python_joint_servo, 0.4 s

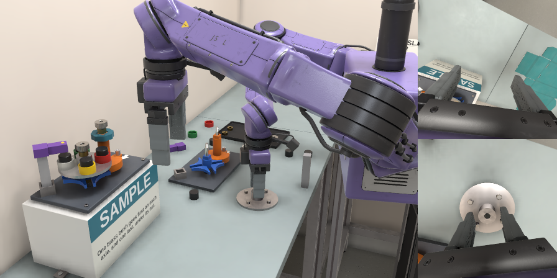R joints 106 24 67 124 -63 -81 107, 330 -24 37, -1 0 -100, -22 97 0, 47. L joints 157 59 45 98 -13 -128 75, 450 351 324, 0 0 -100, 0 100 0, 94. Torso joints 687. Base. Camera 239 1045 653, 18 -90 -41, -98 -20 -1
right.servo_j([1.845, 0.412, 1.172, 2.163, -1.101, -1.419, 1.867])
right.gripper.move(0.047)
left.servo_j([2.732, 1.034, 0.787, 1.702, -0.227, -2.243, 1.308])
left.gripper.move(0.094)
torso.move(0.687)
base.move(0.000, 0.000, 0.000)

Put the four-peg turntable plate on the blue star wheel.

right.servo_j([1.819, 0.401, 1.145, 2.159, -1.160, -1.388, 1.875])
